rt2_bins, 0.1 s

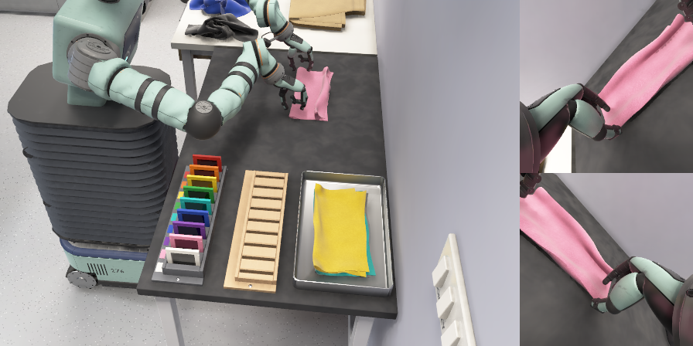R 604 -59 27, 6 0 -100, 100 -4 6, 19, tips 13 17 105, 13 61 105, 6 36 62. L 618 137 29, 6 0 -100, -100 5 -6, 19, tips 12 -17 105, 13 -61 105, 6 -36 62. Base. Camera 621 -1311 973, -7 71 -70, 100 9 0

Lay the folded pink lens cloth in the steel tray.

0 128 128 126 128 128 128 195 128 128 128 128 128 128 128 128 128 128 128 125 128 128 128 193 128 128 128 128 128 128 128 128 128 128 128 128
